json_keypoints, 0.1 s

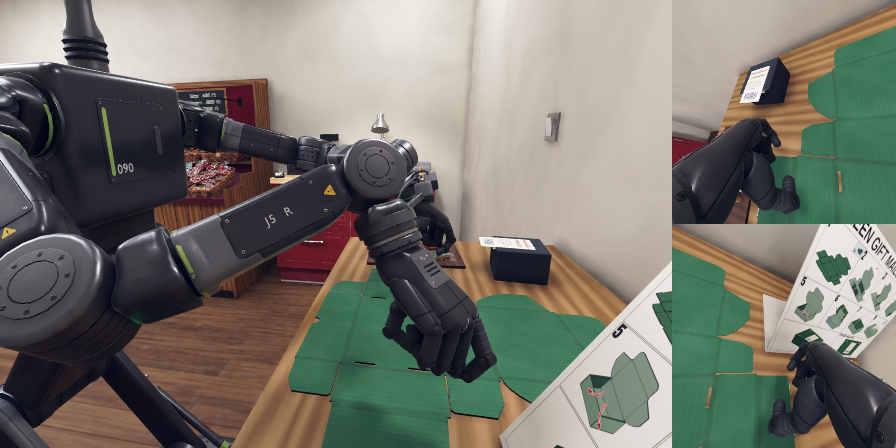R 590 -211 933, -11 6 -99, 84 -52 -13, 29, tips 15 17 107, 16 78 107, 6 44 75, -10 40 66, -22 39 60. L 605 170 924, -12 -8 -99, -83 -54 14, 29, tips 16 -16 107, 16 -77 107, 6 -43 74, -10 -40 66, -21 -39 60. Base. Camera 562 -565 1189, -20 95 -25, 98 20 -2
{"right": {"points": [603.7, -218.5, 1052.2, 569.4, -197.9, 936.4, 610.9, -223.6, 930.0], "thumb": [15.4, 16.5, 107.2], "index": [16.1, 77.8, 107.4], "middle": [6.2, 43.6, 74.7], "ring": [-10.0, 39.9, 66.3], "little": [-21.5, 39.1, 60.2]}, "left": {"points": [618.5, 179.2, 1043.1, 584.2, 156.7, 927.7, 625.1, 183.4, 920.8], "thumb": [15.8, -16.1, 106.9], "index": [16.0, -77.5, 107.5], "middle": [6.3, -43.5, 74.5], "ring": [-10.0, -40.4, 66.3], "little": [-20.9, -38.6, 59.6]}, "base": [0.0, 0.0, 0.000]}

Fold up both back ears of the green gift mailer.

{"right": {"points": [626.9, -192.8, 1019.7, 593.1, -169.6, 904.2, 633.7, -197.8, 897.4], "thumb": [15.5, 15.9, 107.3], "index": [16.0, 78.0, 107.6], "middle": [6.2, 43.6, 74.9], "ring": [-10.4, 40.7, 66.0], "little": [-20.7, 39.2, 59.4]}, "left": {"points": [629.4, 188.0, 1011.9, 595.8, 163.8, 896.6, 635.8, 191.6, 889.6], "thumb": [15.9, -15.5, 107.3], "index": [15.8, -77.6, 107.5], "middle": [6.3, -43.5, 74.8], "ring": [-10.0, -40.0, 66.1], "little": [-20.6, -38.6, 59.6]}}
